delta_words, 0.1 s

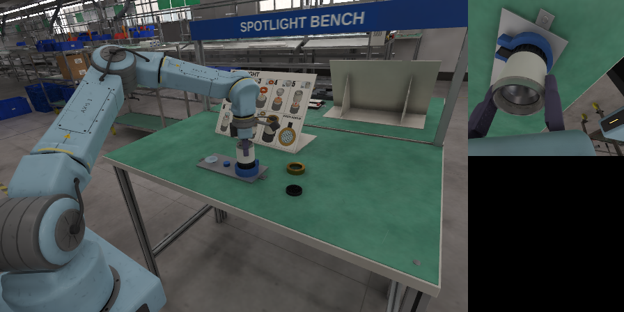R 8 360 725, 0 100 0, 5 0 -100, 57. Base. Camera 457, -4 46 89, 100 8 0

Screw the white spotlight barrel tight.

R left 12 down 1 away 2 cw 24 close 10
